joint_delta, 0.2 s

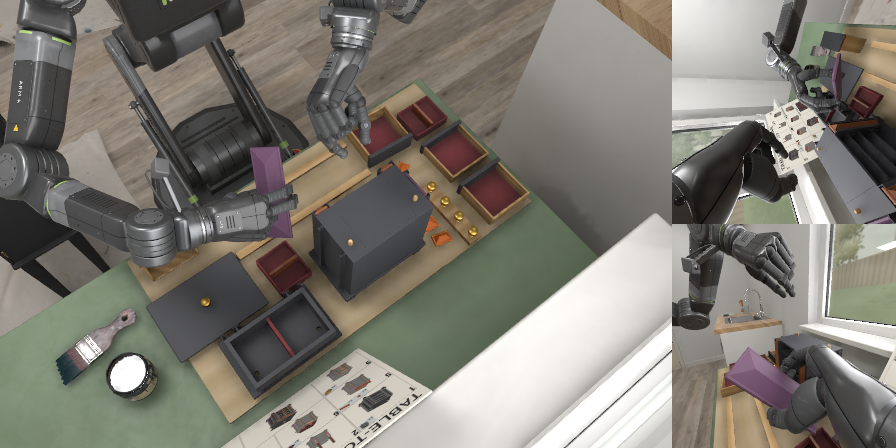R joints 55 42 -40 85 118 -64 -16, 512 -119 978, -31 68 -66, 68 64 34, 51, tips 15 13 124, 23 79 125, 6 79 125, -10 42 57, -21 39 53. L joints 81 15 -43 92 59 -79 -45, 587 -6 1127, 71 0 -71, -1 100 0, 14, tips 15 -26 124, 16 -67 125, 6 -44 74, -10 -40 66, -22 -39 60. Torso joints 255. Base. Camera 967 -325 1887, -34 26 -90, 59 81 1

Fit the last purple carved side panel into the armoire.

R506496519464552553577486t501514498i499493499m500492498r500500499l501500500 L500500500500500500500501t500500500i500500500m500500500r500500500l501500500 B500500500
